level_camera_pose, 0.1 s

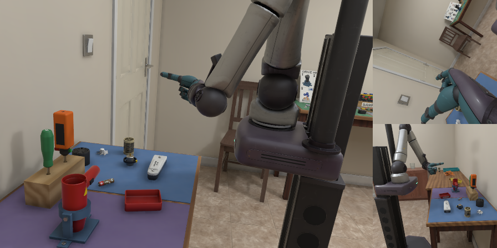R -23 127 915, -79 -14 59, 56 21 80, 67, tips 15 -9 124, 15 101 125, 6 44 74, -10 40 67, -21 39 60. Base. Camera 463, 3 29 96, 100 -9 0
R494532479421486559556521580067t500500500i500500500m500500500r500500500l500500500 B500500500

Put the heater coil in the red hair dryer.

R490536483420503560559519578049t500513501i500487500
